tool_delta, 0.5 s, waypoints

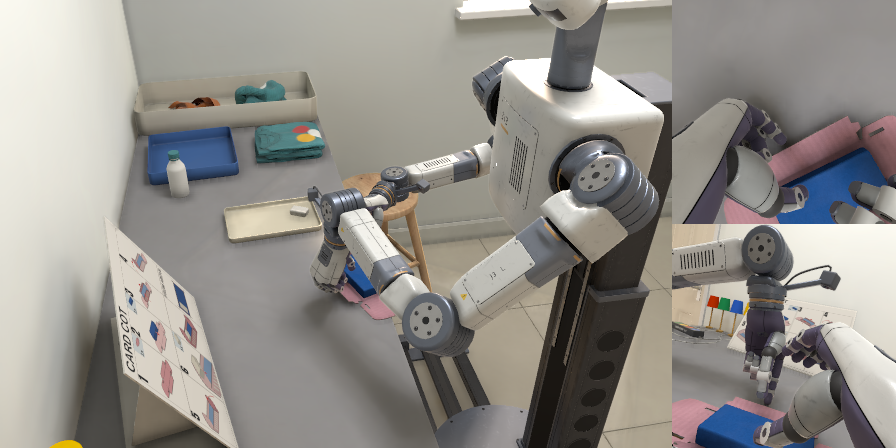R 42 825 1179, -20 59 -78, -61 -70 -37, 84, tips 15 -2 125, 21 96 126, 4 96 125, -13 97 121, -28 97 106. L -6 874 1113, 39 82 43, 71 -56 42, 33, tips 16 -14 124, 15 -80 125, 6 -44 74, -10 -40 66, -22 -38 59. Base. Camera 917, -1 55 84, 100 2 0

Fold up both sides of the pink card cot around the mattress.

R491486519500500500501t500500500i500499499m500501500r500500501l500500500 L499502512498500500500t500500500i500500500m500500501r500500500l501500500
